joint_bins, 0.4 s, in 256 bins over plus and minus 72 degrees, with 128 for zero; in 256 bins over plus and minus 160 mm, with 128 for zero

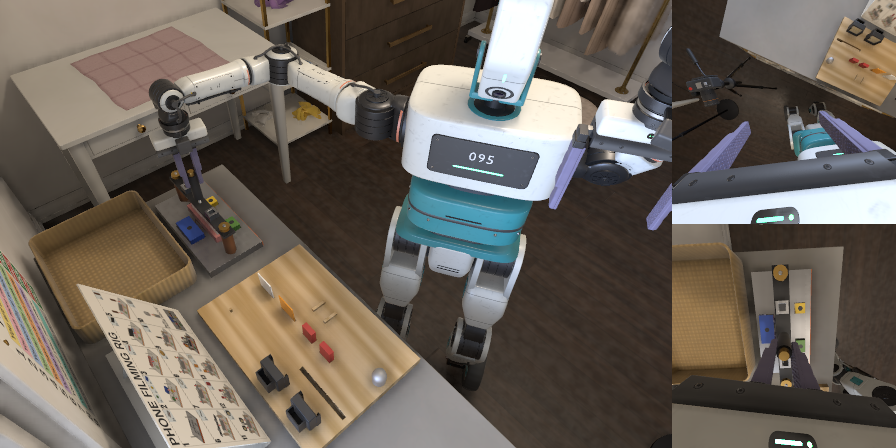R joints 90 119 -85 86 -91 95 -80, 160 -702 196, 0 0 -100, -74 68 0, 25. L joints 162 33 -117 90 147 -109 52, 325 183 536, 0 0 -100, 0 -100 0, 128. Torso joints 385. Base. Camera 915 -40 1052, -63 -22 -75, -32 95 -1

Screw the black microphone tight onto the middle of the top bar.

128 128 125 128 128 125 128 38 128 128 128 128 128 128 128 255 128 128 128 128
